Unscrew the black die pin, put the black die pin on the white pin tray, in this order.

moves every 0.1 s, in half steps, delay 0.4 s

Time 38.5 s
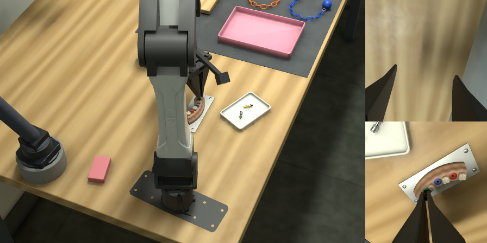C549 R492755485498600500439498421005 L393739568499600497414501550075

R504490499505440497500
hold
hold
hold
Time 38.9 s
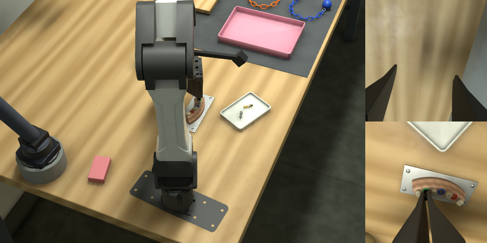C549 R492755485496600499516500401005 L393739568499600497414501550075

R504490499502506498516
R504492499500516498500
R506492499500540498500
R506492501500564498500
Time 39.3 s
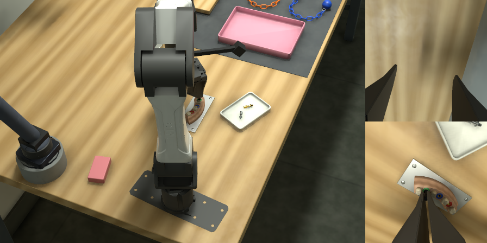C549 R492755485497600500541501409005 L393739568499600497414501550075

R504496501498590498500
R502500500496608497500
R500500502496618497500
R498498502498620498500
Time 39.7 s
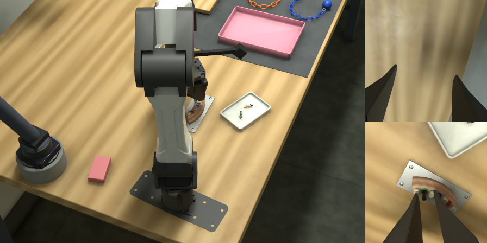C549 R492755485497600500530501405021 L393739568499600497414501550075

R498498502498620498500
R502498502498622498500
R504500503498622500500
R502500502498622500500
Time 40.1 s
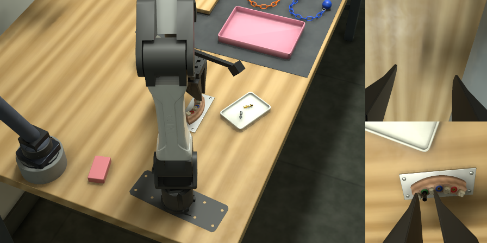C549 R492755485498600500453499411021 L393739568499600497414501550075

R502500502498622500500
R500498502498620500500
R502498502498622500500
R502500502498622500500
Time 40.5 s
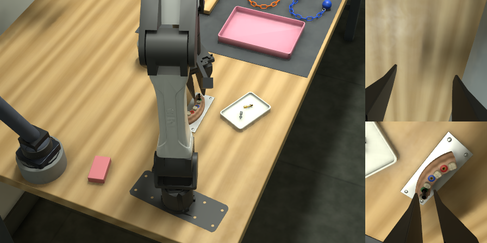C549 R492754484498600501407499464021 L393739568499600497414501550075

R502502500498622500500
R501502496498622500500
R501500496500622500500
R502500498500622498500
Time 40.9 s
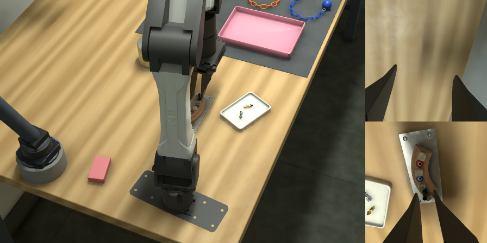C549 R491754485499600501410499543021 L393739568499600497414501550075

R502500500500620498500
R502500500498618500500
R502502500500604500500
R502502498500584498485
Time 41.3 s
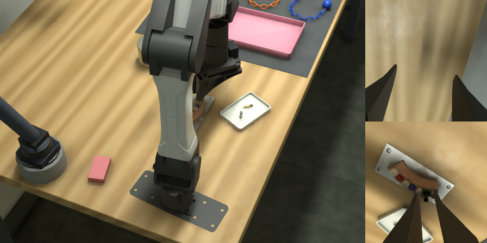C549 R491755485499600500482500598021 L393739568499600497414501550075

R502502498500556498500
R500500498500526500500
R500498498500480500500
R500496498500436500500
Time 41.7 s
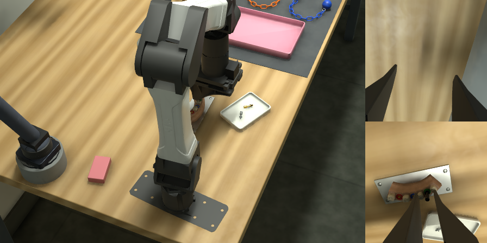C549 R491755485499600500553500584019 L393739568499600497414501550075

R498496500500402500497
R500496500500386500500
R502494500502382500500
R502492500500380500505
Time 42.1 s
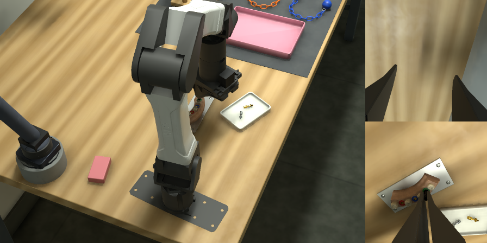C549 R492755485499600500564500577005 L393739568499600497414501550075

R502490500500380500500
R502490502500376500500
R504488503502378500500
R504488503502378500500
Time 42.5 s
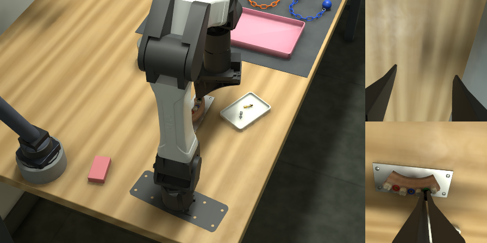C549 R492755485499600502498498600005 L393739568499600497414501550075

R504488503502378500500
R504488503502378498500
R504488503502378498500
R504490503502380498500
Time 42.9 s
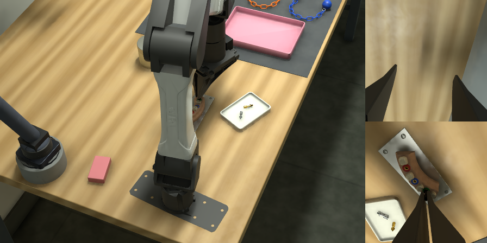C549 R492755485499600500425499566005 L393739568499600497414501550075

R504490503502378498500
R506488501504378499500
R506488501504378499500
R506488501506380499500
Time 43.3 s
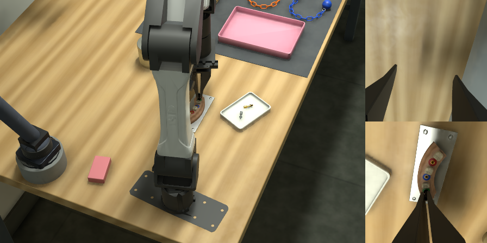C549 R492755485498600500401498490005 L393739568499600497414501550075

R506490501506378499500
R506490501506380497500
R506488501506388497500
R506488499505404497500
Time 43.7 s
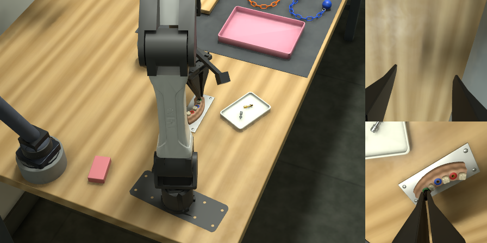C549 R492755485497600499448497414005 L393739568499600497414501550075

R504490501505440497500
R506490501505474497500
hold
hold
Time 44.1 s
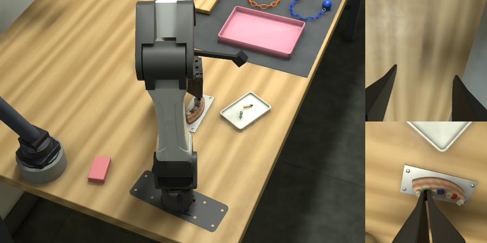C549 R492755485496600499515500401005 L393739568499600497414501550075

R506490499503508496516
R506490499503518496500
R506492499503540496500
R504492501500562498500
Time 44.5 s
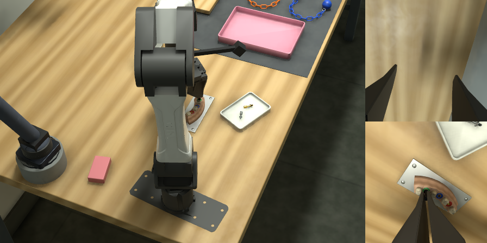C549 R492755486496600499541501409005 L393739568499600497414501550075

R503494505500588498500
R501496504498608498500
R500500502496616497500
R498500502498618498500
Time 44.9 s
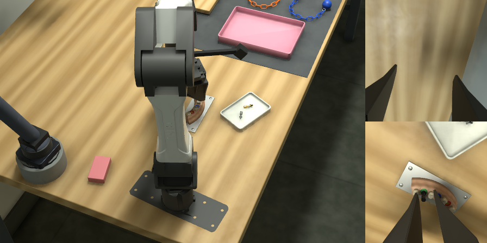C549 R492755485497600500529500404021 L393739568499600497414501550075

R498500502498620498500
R500498502498622500500
R501498504498624500500
R502498502498622500500
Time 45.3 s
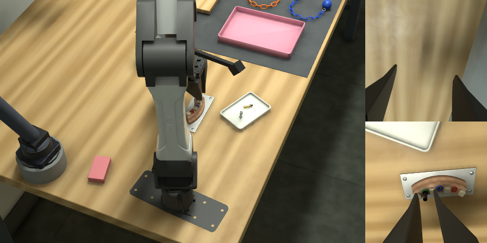C549 R493754485498600500453499411021 L393739568499600497414501550075

R500500502498620500500
R500500502498622500500
R502500502498622500500
R502500502498622500500
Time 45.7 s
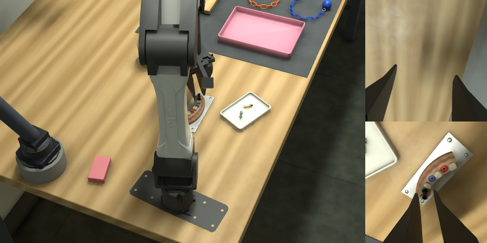C549 R492754484498600501403499474021 L393739568499600497414501550075

R500502498498622500500
R501502496498622500500
R503500496498624500500
R502500498500620498500
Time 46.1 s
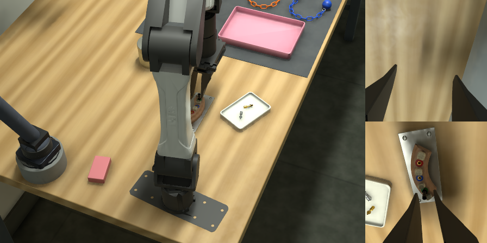C549 R492754485499600501410498544021 L393739568499600497414501550075

R502502498500622498500
R500502500500616498500
R502502500500606500500
R504502501500586500485
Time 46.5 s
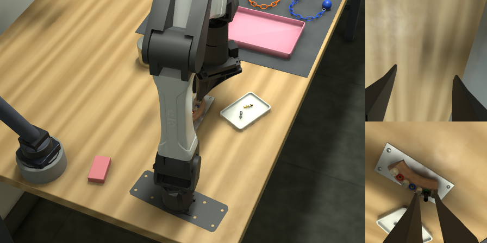C549 R491755485498600500471500596021 L393739568499600497414501550075

R504500499500556498500
R503500496500526500500
R501498496500480498500
R498498498500436498497
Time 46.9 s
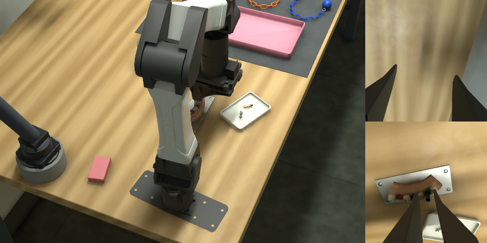C549 R491755485499600500547501588021 L393739568499600497414501550075

R500496498500404500500
R500496498500388500500
R502494500500382500505
R502492500500378500500
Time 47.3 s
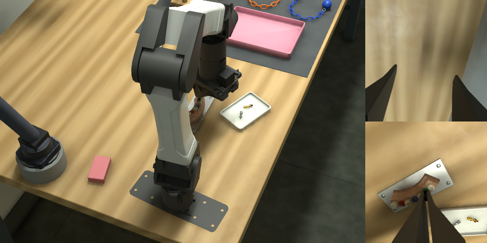C549 R492755485500600501559499581005 L393739568499600497414501550075

R504492503500380500500
R504490503502378500500
R504490503502378500500
R506490503502378498500
